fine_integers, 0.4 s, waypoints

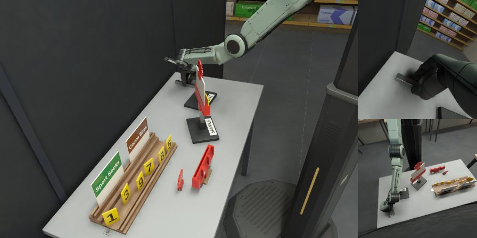R 739 -7 22, 19 6 -98, 31 -95 0, 13, tips 19 39 149, 30 70 150, 8 71 150, -13 49 74. Base. Camera -335 878 843, 63 -48 -62, -64 -77 -6
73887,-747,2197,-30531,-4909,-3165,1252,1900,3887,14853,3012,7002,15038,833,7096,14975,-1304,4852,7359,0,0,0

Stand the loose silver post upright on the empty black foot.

73694,-939,5780,-30719,-6104,-3408,17,2280,6789,13752,2814,5489,14484,726,5877,14402,-1305,4964,7014,-14,0,5
